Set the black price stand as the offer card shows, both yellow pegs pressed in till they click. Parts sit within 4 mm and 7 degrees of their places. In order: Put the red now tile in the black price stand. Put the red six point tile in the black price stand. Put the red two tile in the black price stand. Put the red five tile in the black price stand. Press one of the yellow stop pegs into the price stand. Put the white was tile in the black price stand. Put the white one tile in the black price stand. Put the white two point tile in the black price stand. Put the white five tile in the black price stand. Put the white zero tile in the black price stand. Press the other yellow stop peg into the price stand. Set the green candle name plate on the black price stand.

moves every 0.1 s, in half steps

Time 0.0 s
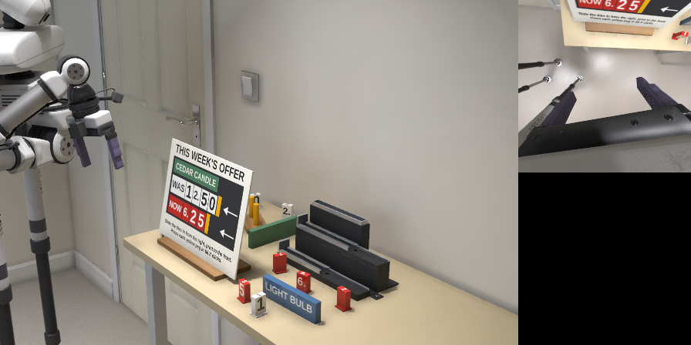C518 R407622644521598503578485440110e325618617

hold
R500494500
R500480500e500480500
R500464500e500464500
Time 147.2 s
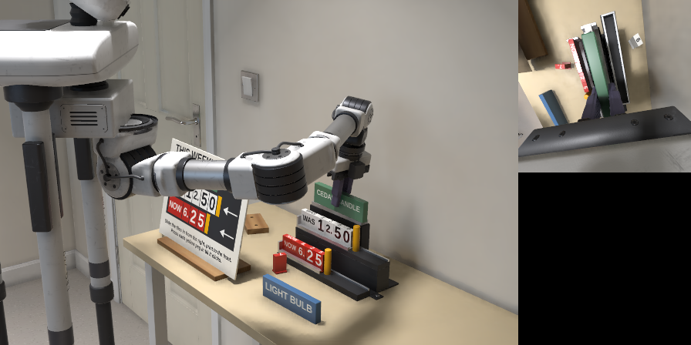C518 R546646644489598514580501560015e509600557

R505502537487500506500
R506506545485498506500
R505508541485498506500
R504506533489500505500
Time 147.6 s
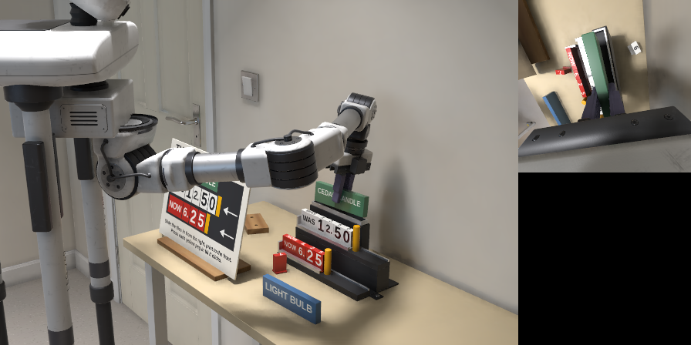C518 R547647653484599503579511561015e514597570

R503506523494500503500
R501508510
R501510504
R503506504
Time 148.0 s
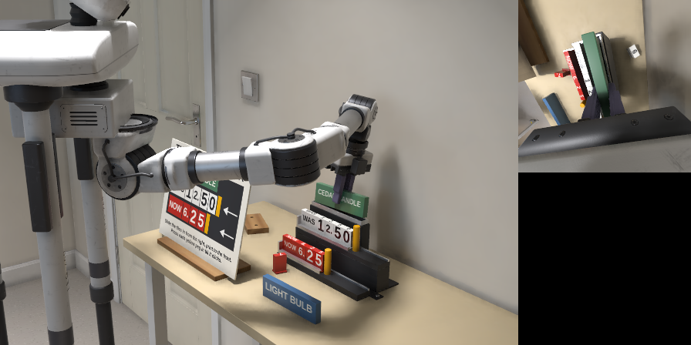C518 R548649655482598501579513560015e516598575

R505504507
R503506506
R499506506
R497506508504502497500
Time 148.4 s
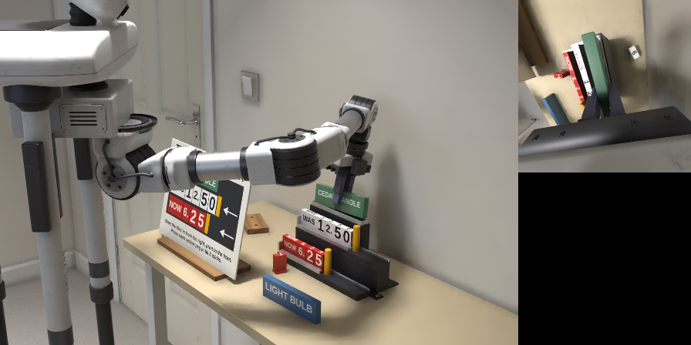C518 R547650656482598501578514560015e516598576

R493506507
R496506503509502493500
R496510501515500492500
R498514500515500492500
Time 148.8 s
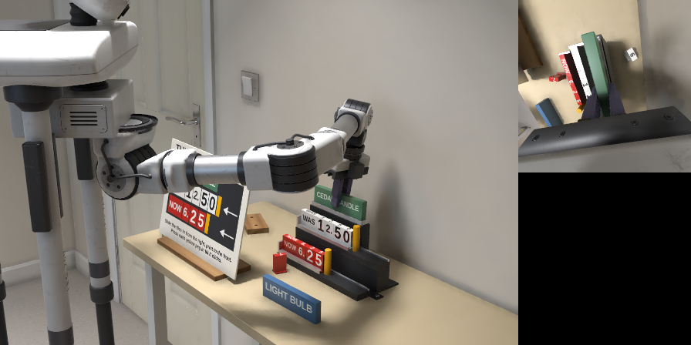C518 R547652656487599508579505561015e515600571

R500514500513500492500
R500510500509500495500
hold
R500508500500500500500
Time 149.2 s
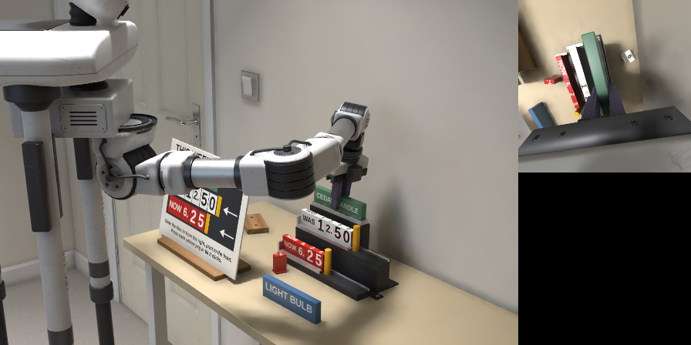C518 R547652656490599513579500561015e514602567

hold
R500508502500500500510
R500504500
R500502500
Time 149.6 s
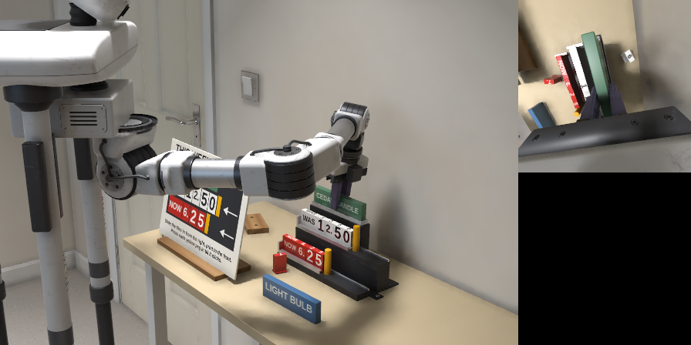C518 R547652656491599513579500561025e514602567

hold
hold
R500498500
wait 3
R500482500
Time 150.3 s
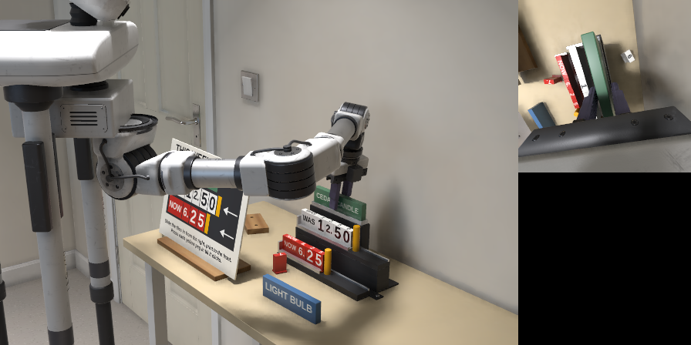C518 R547652656490599513579500561025e514602567

R500464500500500500540
R498448500500500500540
R496436497500500500540
R484430486500500500540
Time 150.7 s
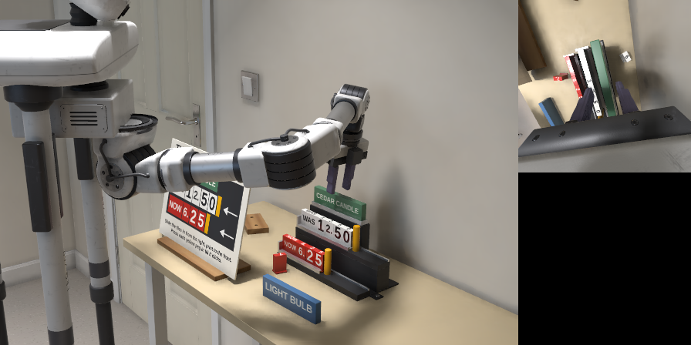C518 R546639656491599513579499561048e513596567

R469430474500500500529
R460444466
R458458466
R467466473
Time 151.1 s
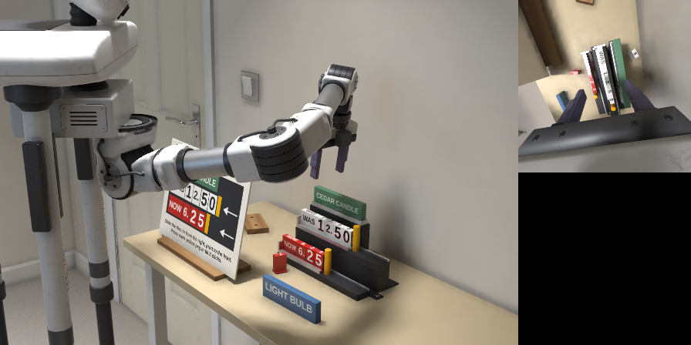C518 R538628649491599514579499561070e509590560

R476470481
R487482490
hold
hold
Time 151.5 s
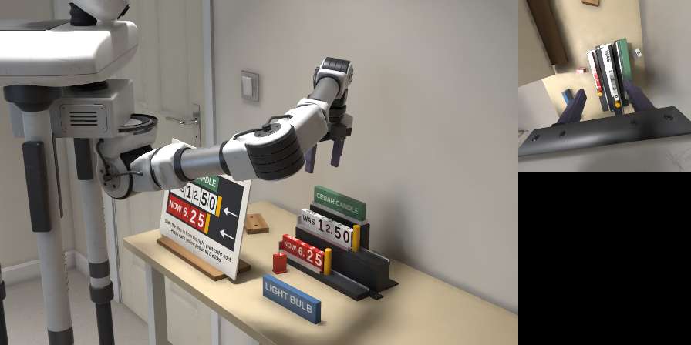C518 R535625647491599513579499561070e507588558

hold
hold
hold
hold
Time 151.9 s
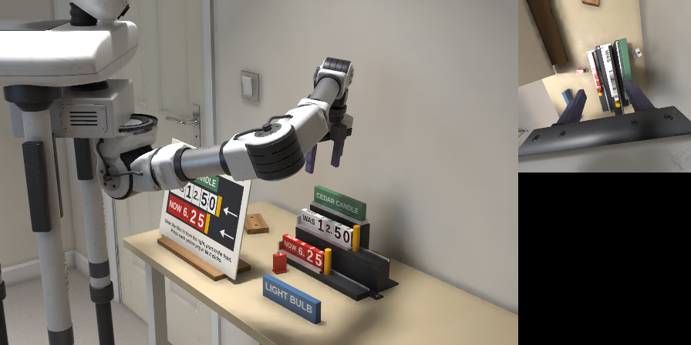C518 R536625647490599513579499561070e507588558

hold
hold
hold
hold
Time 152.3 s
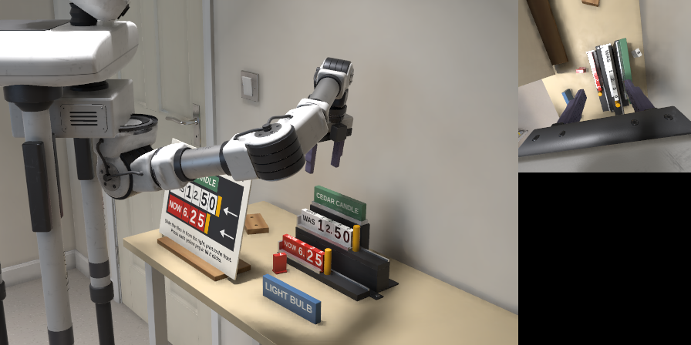C518 R536625647490599513579499561070e507588558

done
